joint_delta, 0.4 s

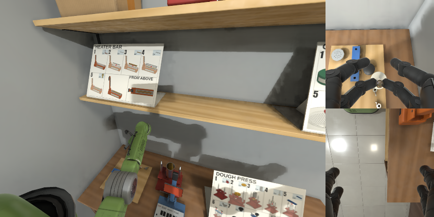R joints 70 -18 83 50 114 155 41, 219 -582 233, 0 0 -100, 100 3 0, 126, tips 18 -74 147, 18 74 147, -18 74 147, -18 -74 147. L joints 12 6 73 21 113 110 -53, 575 437 227, 2 53 -84, 100 -4 0, 32, tips 19 24 147, 18 -24 146, -18 -11 143, -18 11 143. Torso joints 759. Base. Camera 120 28 871, 82 28 -49, 32 -95 0

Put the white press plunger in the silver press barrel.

R500498513489499502499500i500500500m500500500 L410367629582512525356500t500500500i500500500m500516492r500484492 T496 B500500500
